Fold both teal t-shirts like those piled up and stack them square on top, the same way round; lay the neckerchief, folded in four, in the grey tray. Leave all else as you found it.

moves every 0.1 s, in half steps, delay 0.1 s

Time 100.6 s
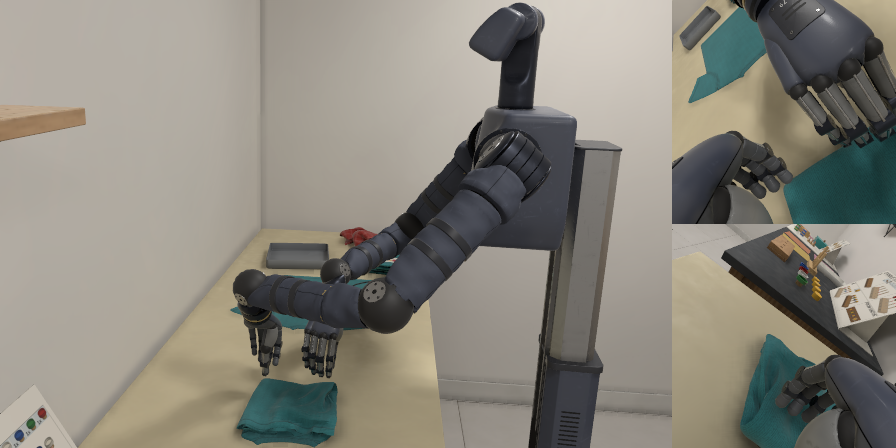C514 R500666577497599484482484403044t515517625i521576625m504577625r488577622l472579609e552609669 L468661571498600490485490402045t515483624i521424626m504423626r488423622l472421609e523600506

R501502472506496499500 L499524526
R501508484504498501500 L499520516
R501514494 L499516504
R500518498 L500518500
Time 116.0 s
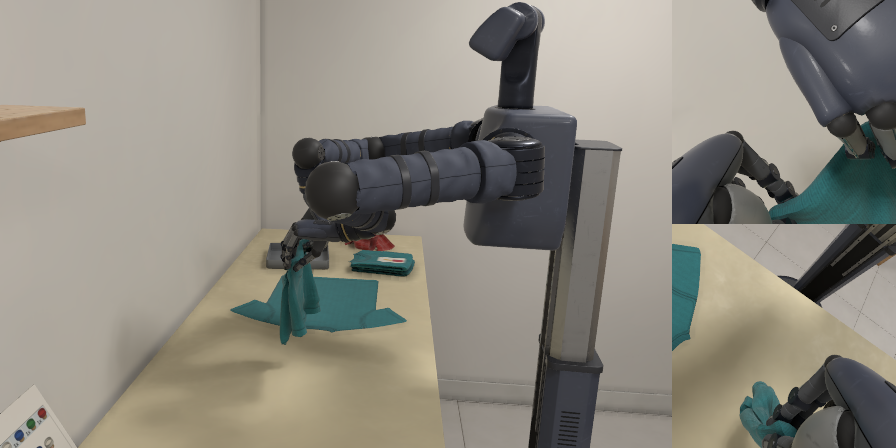C514 R485607620451587510585550483002t517534625i521551626m503552625r487548621l473549609e526560682 L479607587451587510585550484005t508469624i521450626m510447628r488452622l472451609e501551506

B500500520
B500500528
B500500535
B500500542
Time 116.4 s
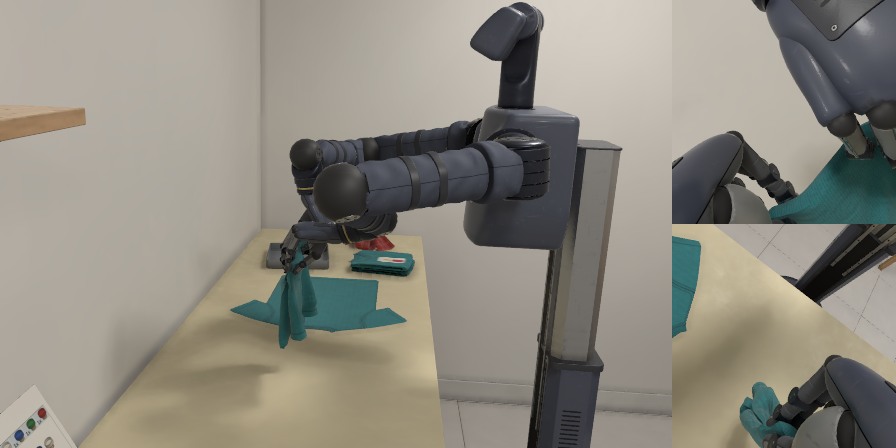C514 R483607614451587507586550488002t517534625i521551626m503552625r487548621l473549609e521560677 L479607581450587507586550489005t508469624i521450625m510447628r488452622l472451609e505551501

R500500498 B500500548
L501498496 B500500554
B500500559
B500500564
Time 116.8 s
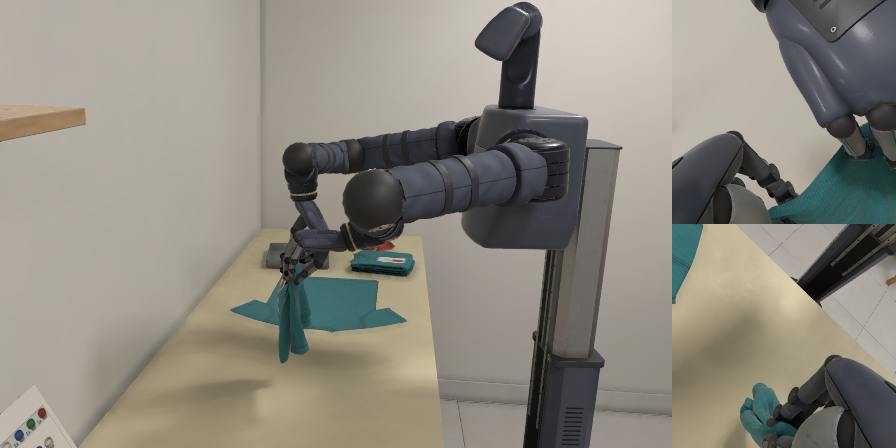C514 R480607596450587500587550500002t518534625i521551626m503552625r487548621l473549609e508560664 L480607563450587500587550501005t507469624i521450625m510447628r487452622l472451609e518551487

L502500498 B500500569
R500498500 B500500574
B500500577
B500500579
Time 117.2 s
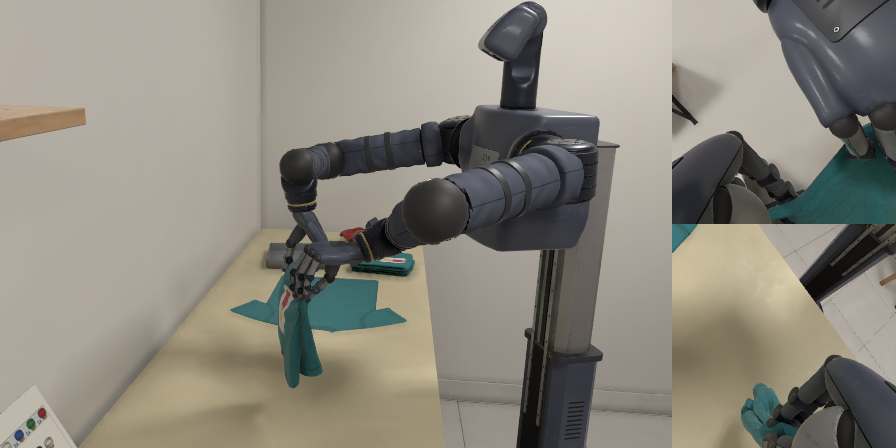C514 R480607570452587490585549518002t518534625i521551626m503552625r487548621l473549609e494560642 L487607537451587490584550519005t507468624i521450625m510447628r487452622l472451609e540551471

B500500581
B500500583
R502500500 L502500500498498500500 B500500584
B500500584
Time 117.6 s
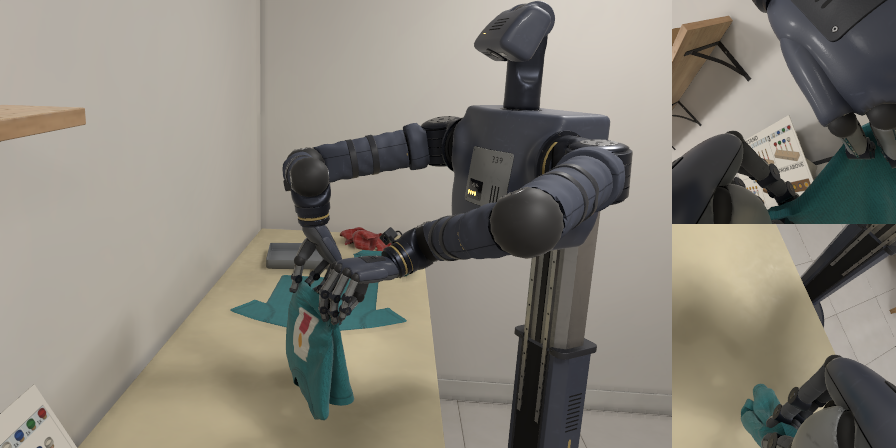C514 R488607540455587479578549538002t518534625i521551626m503552625r487548621l473549609e483560614 L502607510455587478577550539004t506468623i521451625m510447628r487452622l472451609e569551458

L502500500500500500500 B500500583
R500498502 B500500581
B500500579
Lt512469488 B500500576
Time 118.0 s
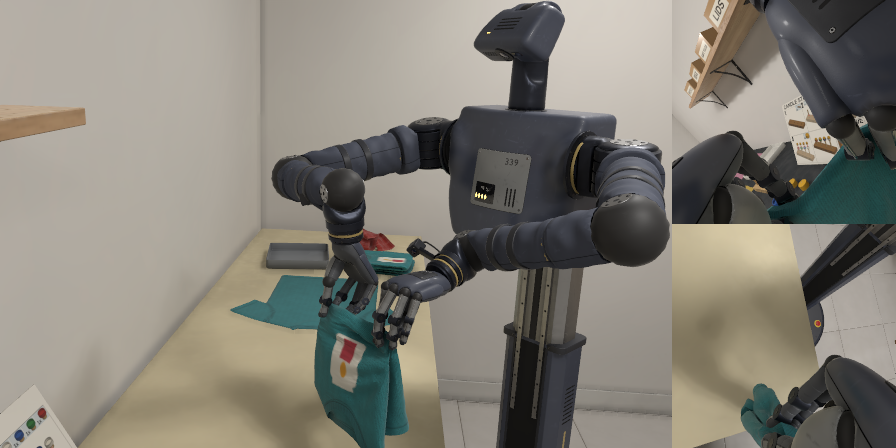C514 R503607512462587468566549557002t518534625i521551626m503552625r487548621l473549609e479560582 L524607487462587467565550557004t506468623i521451625m510447628r487452622l472451609e602551454

B500500572
B500500568
B500500563
B500500558
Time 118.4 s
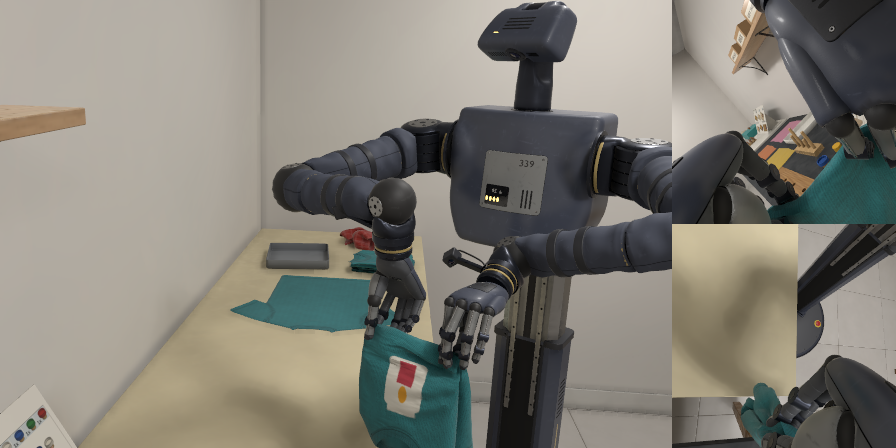C514 R521607491470587461552549570002t518534625i521551626m503552625r487548621l473549609e483560554 L548607471470586460551550570004t506468623i521451625m510447628r487452622l472451609e631551456

B500500552
B500500545
L498498502 B500500538
R495500503 B500500532
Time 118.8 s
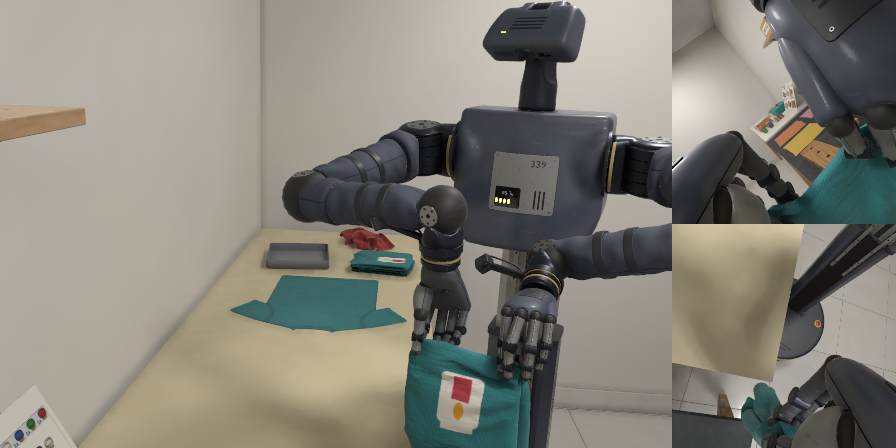C514 R538607479477587456540550577002t518535625i521551626m503552625r487548621l473549609e489560535 L567607464477586455539550577004t505468623i521451625m510447628r487452622l472451609e651551462

B500500525
B500500517
L498500500 B500500509
R496500501 B499500503
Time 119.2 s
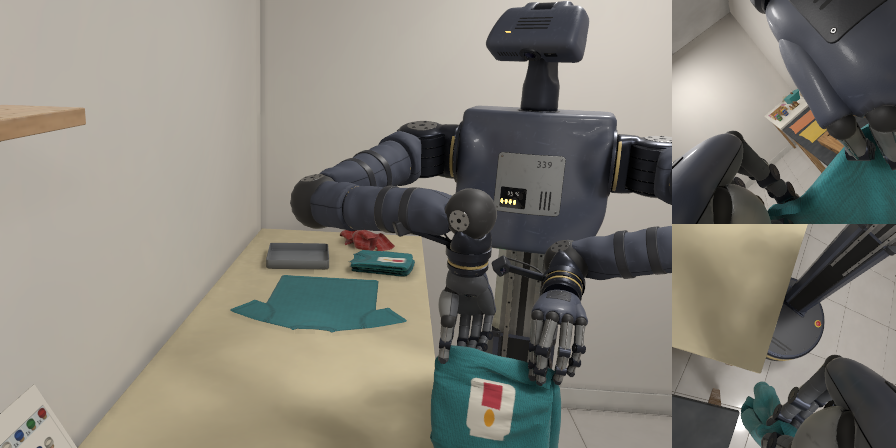C514 R546607474480587454534550580002t518535625i521551626m503552625r487548621l473549609e493560526 L576607461481586454533550580004t505468623i521451625m510447628r487452622l472451609e660551466

L500500502 B496500500
B490500499
B484500499
B479500499
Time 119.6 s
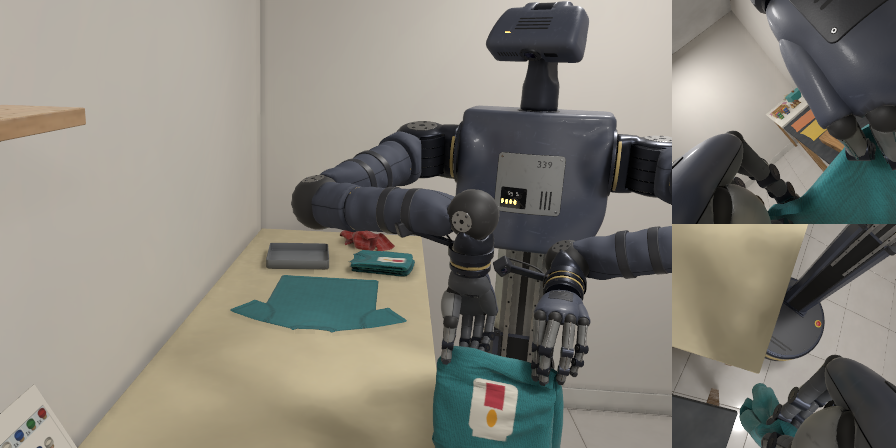C514 R546608475481587455533549580002t518535625i521551626m503552625r487548621l473549609e494560528 L577607462481587454532550580004t505468623i521451625m510447628r487452622l472451609e661551468

B473500500
B468500500
R500498502 B463500500
B459500500
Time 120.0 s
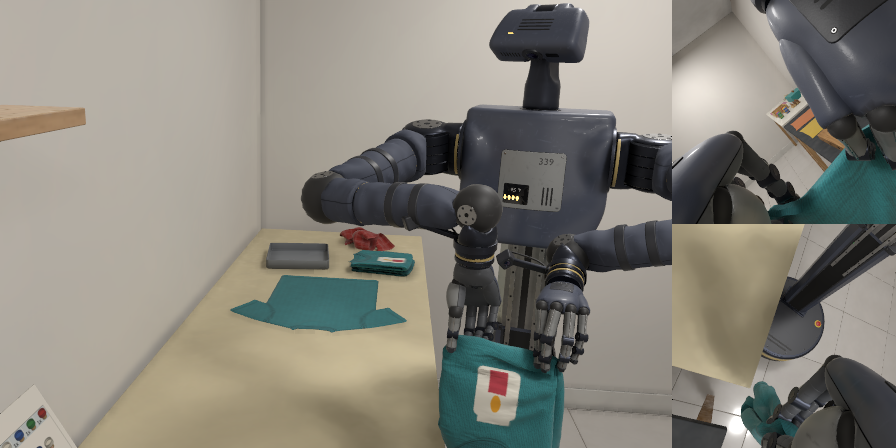C514 R550607486481587454533549580002t518535625i521551626m503552625r487548621l473549609e498560538 L581607473481587454532550580004t505468623i521451625m510447628r487452622l472451609e665551479

B454500500
B450500500
B446500500
B442500500
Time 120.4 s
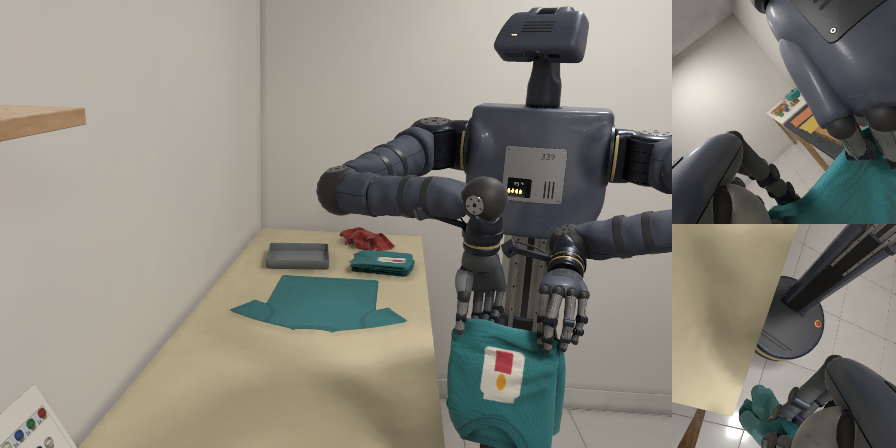C514 R557607504481587455533549580002t518535625i521551626m503552625r487548621l473549609e505560557 L588607492481587454532550580004t505468623i521451625m510447628r487452622l472451609e672551497

B438500500
B436500499
B433500499
B431500500
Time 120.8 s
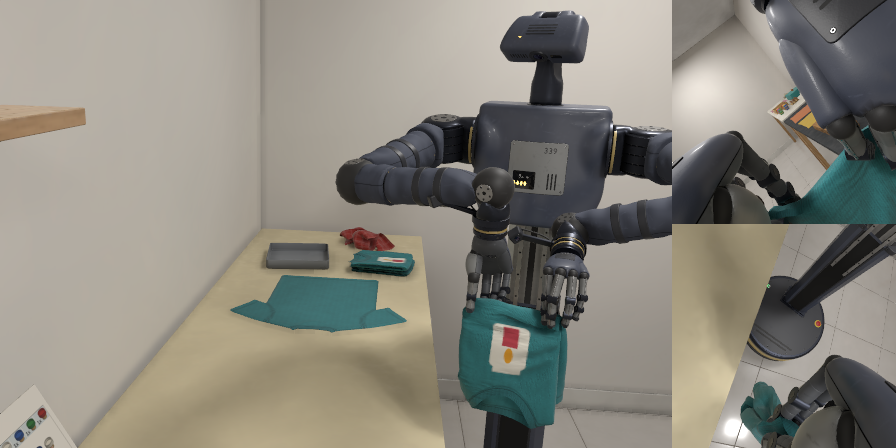C514 R567607529481587454533549580002t518535625i521551626m503552625r487548621l473549609e514560582 L597607517481587454532550580004t505468623i521451625m510447628r487452622l472451609e681551522

B429500500
B428500500
B427500500
B426500500
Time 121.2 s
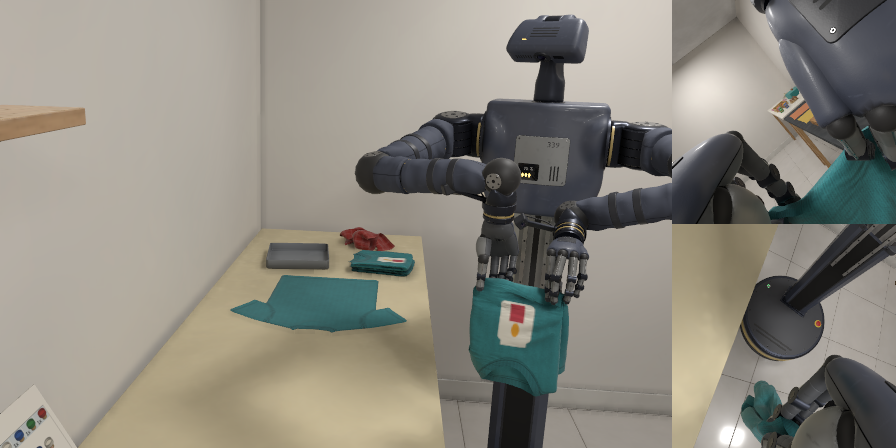C514 R578607558481587454533550580002t518535625i521551626m503552625r487548621l473549609e525560611 L608607546481586454532550580004t505468623i521451625m510447628r487452622l472451609e692551551

B426500500
B426500499
B427500499
B429500500
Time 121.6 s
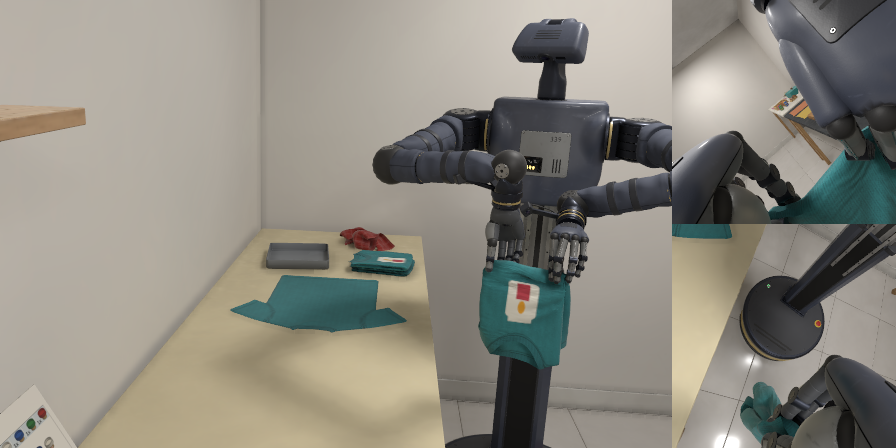C514 R589607589481587454533550580002t518535625i521551626m503552625r487548621l473549609e537560641 L619607576481586453532550580004t505468623i521451625m510447628r487452622l472451609e703551581

B430500500
B432500500
B434500500
B437500500
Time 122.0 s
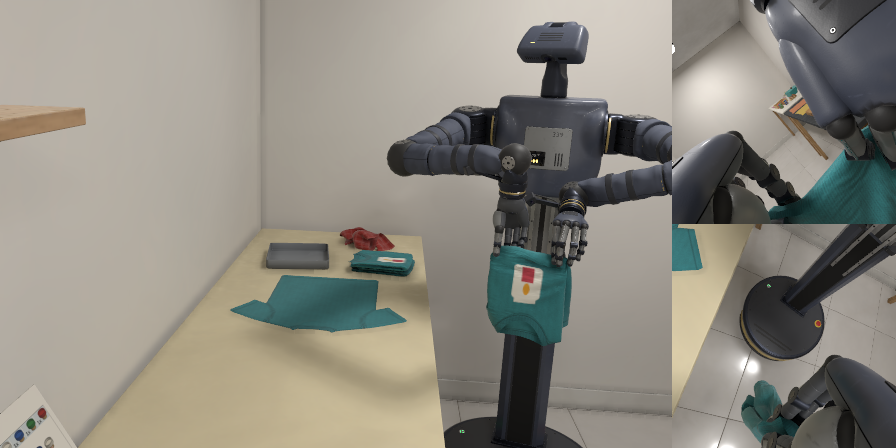C514 R600607618481587454533550580002t518535625i521551626m503552625r487548621l473549609e547560670 L630607605481586453532550580004t505468623i521451625m510447628r487452622l472451609e714551610

B440500500
B444500500
B447500500
B451500499
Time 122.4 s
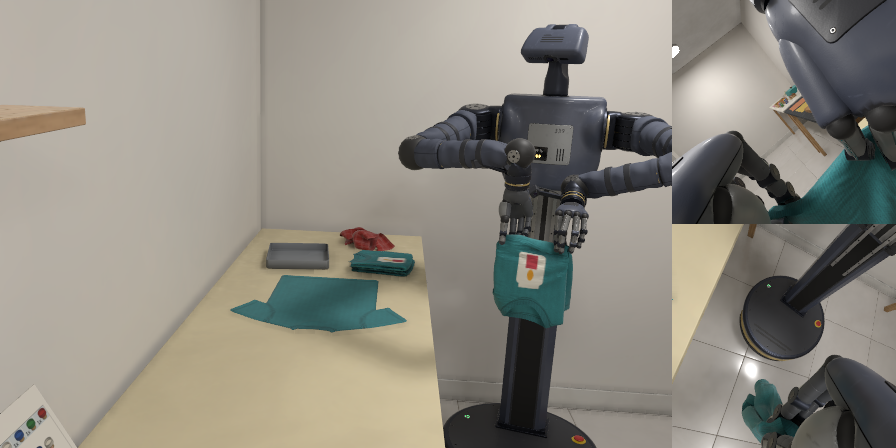C514 R609607643481587454533550580002t518535625i521551626m503552625r487548621l473549609e557560695 L640607630481586453532550580004t505468623i521451625m510447628r487452622l472451609e723551634

B456500499
B461500500
B466500500
B470500500
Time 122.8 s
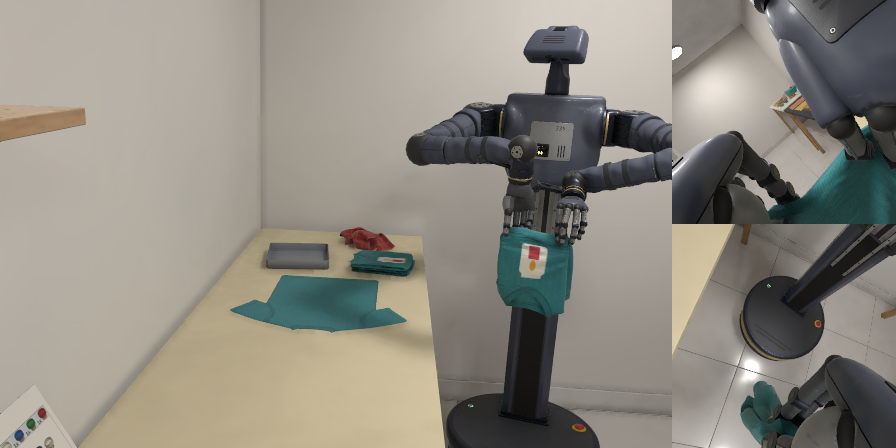C514 R616607661480587454534550580002t518535625i521551626m503552625r487548621l473549609e564560713 L646607648481586453533550580004t505468623i521451625m510447628r487452622l472451609e730551653

B476500500
B481500500
B487500500
B492500500
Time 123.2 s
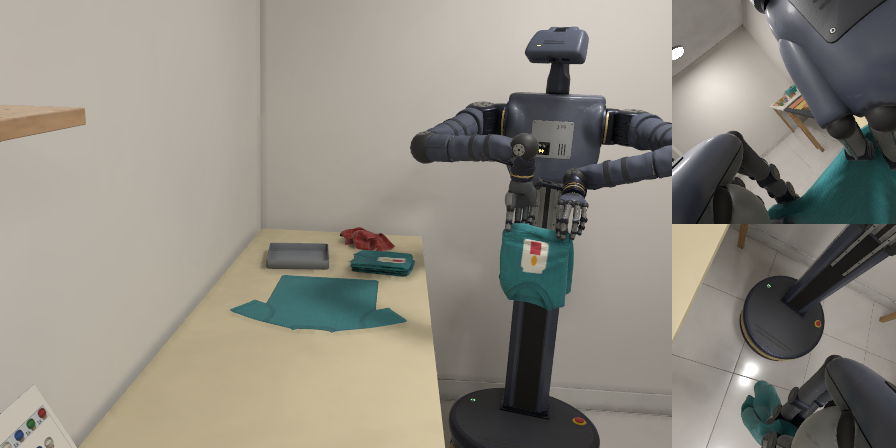C514 R620607671480587454534550580002t518535625i521551626m503552625r487548621l473549609e568560723 L650607659481586453533550580004t505468623i521451625m510447628r487452622l472451609e734551663

B497500499
B500500495
B501500488
B500500480
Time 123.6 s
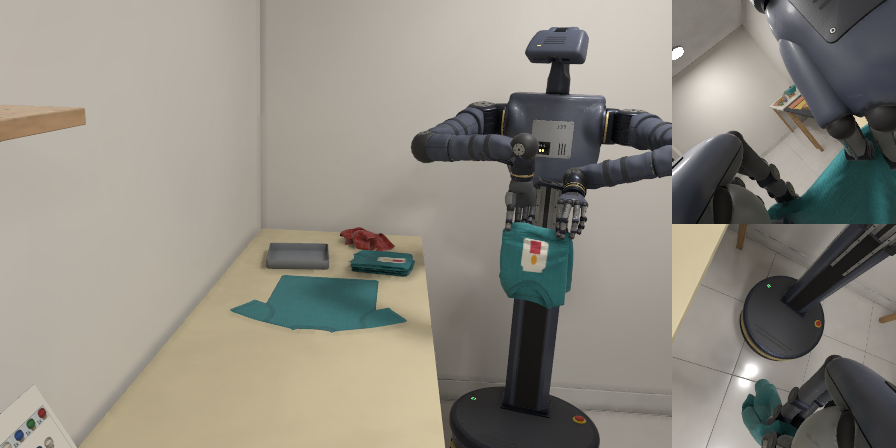C514 R620607673480587454534550580002t518535625i521551626m503552625r487548621l473549609e568560726 L650607660481586454533550580004t505468623i521451625m510447628r487452622l472451609e734551665

B500500473
R495498505 B500500466
L498500502500502500500 B500500460
B500500453
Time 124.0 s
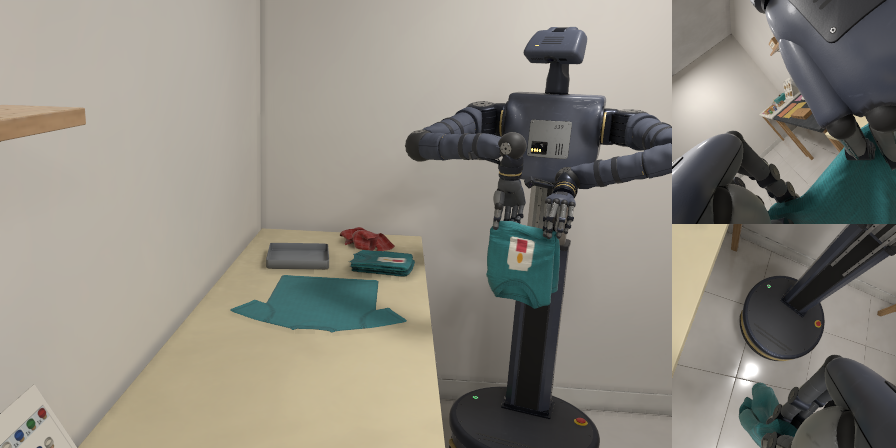C514 R612607678477587456540550577002t518535625i521551626m503552625r487548621l473549609e564560735 L641607663477586455539550577004t505468623i521451625m510447628r487452622l472451609e725551661

B500500447
B500500441
B500500437
B500500432
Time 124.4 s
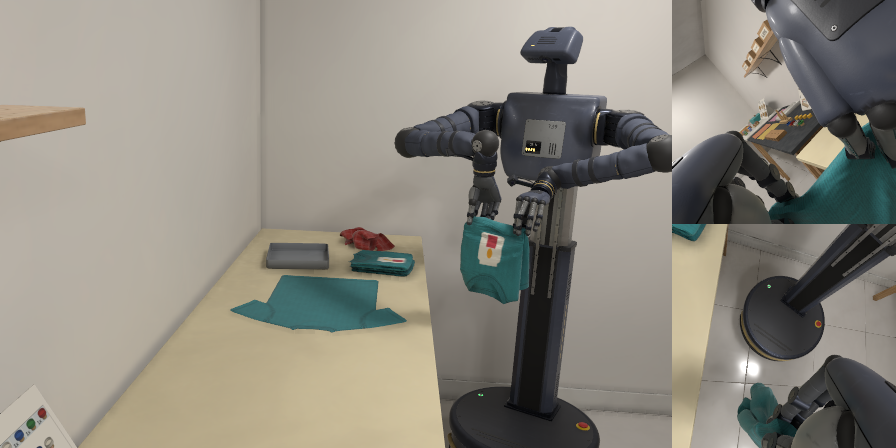C514 R596607690470587460552550570002t518534625i521551626m503552625r487548621l473549609e558560754 L622607670470587460551550570004t506468623i521451625m510447628r487452622l472451609e705551655

L500498502 B500500428
B500500424
B500500421
B500500419
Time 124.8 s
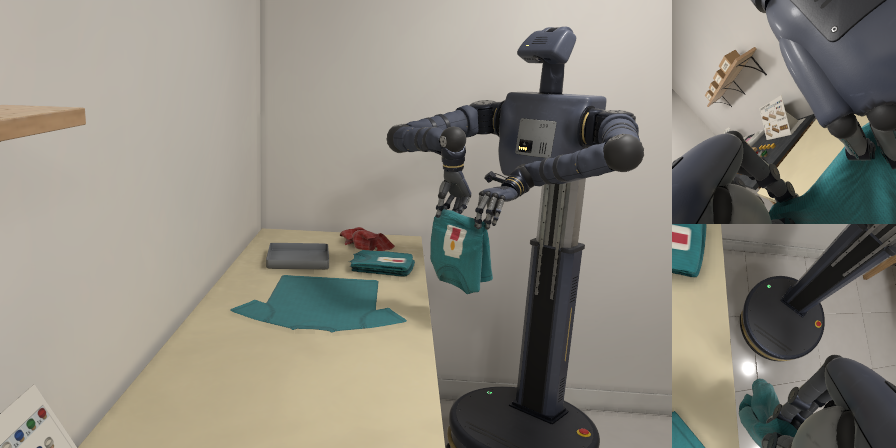C514 R578607711462587468565550557002t518534625i521551626m503552625r487548621l473549609e554560781 L599607686462587467565550557004t507468623i521451625m510447628r487452622l472451609e677551653

B500500418
B500500417
R500500502 B500500416
B500500416
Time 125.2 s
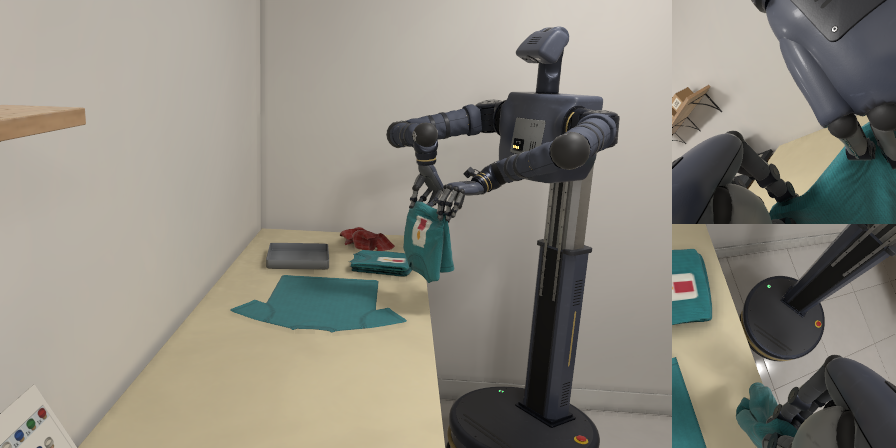C514 R563607738456587478578550539002t517534625i521551626m503552625r487548621l473549609e557560812 L578607709455587478577550539004t508468624i521451625m510447628r487452622l472451609e645551658

B500500417
B500500419
R502498500 L502500500 B500500421
B500500424
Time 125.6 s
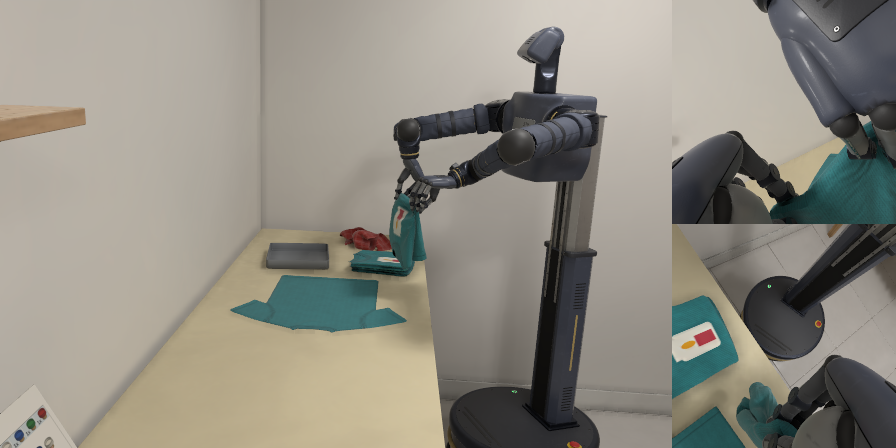C514 R555607769452587490585550518002t517534625i521551626m503552625r487548621l473549609e569560842 L562607737451587489585550519005t508468624i521451625m510447628r488452622l472451609e615551670

B500500428
B500500433
B500500437
B500500442
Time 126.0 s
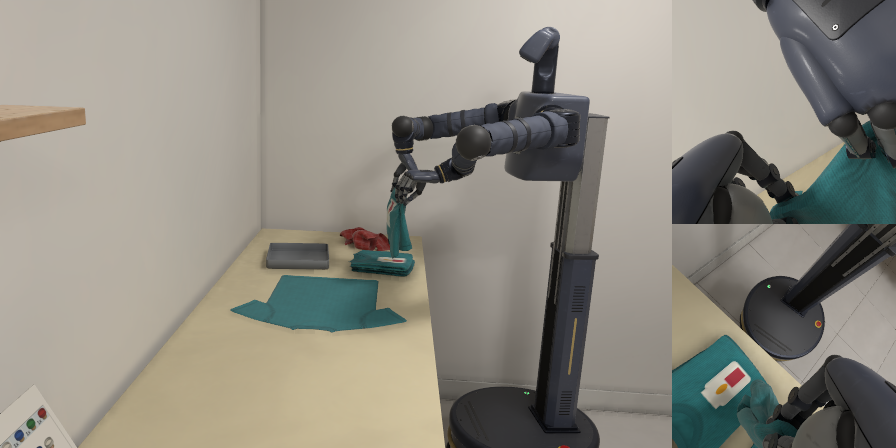C514 R555607797450587501587550499002t517534625i521551626m503552625r487548621l473549609e584560865 L555607764450587500587550500005t509468624i521450625m510447628r488453622l472451609e592551687

B500500448
B500500455
R500500498 B500500461
L501500496 B500500467
